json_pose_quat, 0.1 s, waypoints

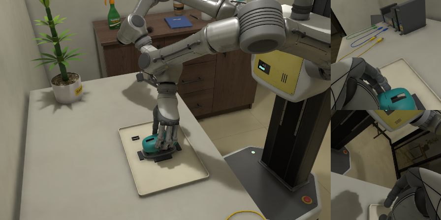R 534 -171 121, 25 28 -93, -70 72 2, 5, tips 17 35 122, 18 67 124, 7 46 80, -11 44 71. L 652 42 63, 28 -5 -96, -19 -98 0, 50, tips 13 -17 134, 25 -82 135, 6 -84 135, -11 -85 131. Camera 949 689 683, -37 -72 -58, -88 47 -2
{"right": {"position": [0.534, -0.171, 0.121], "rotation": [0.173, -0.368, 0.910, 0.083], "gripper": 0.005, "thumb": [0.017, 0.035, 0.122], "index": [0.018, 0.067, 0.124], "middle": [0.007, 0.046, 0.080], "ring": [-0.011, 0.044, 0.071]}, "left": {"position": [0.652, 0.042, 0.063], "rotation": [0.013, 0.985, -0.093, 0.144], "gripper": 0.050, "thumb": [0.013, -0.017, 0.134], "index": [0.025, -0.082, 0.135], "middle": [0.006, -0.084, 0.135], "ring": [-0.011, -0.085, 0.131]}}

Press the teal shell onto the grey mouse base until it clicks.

{"right": {"rotation": [0.173, -0.368, 0.910, 0.084], "gripper": 0.006, "index": [0.018, 0.066, 0.123], "middle": [0.007, 0.047, 0.080]}, "left": {"rotation": [0.014, 0.985, -0.091, 0.144], "gripper": 0.035, "thumb": [0.013, -0.039, 0.130], "index": [0.024, -0.070, 0.133], "middle": [0.006, -0.076, 0.133], "ring": [-0.011, -0.081, 0.131]}}
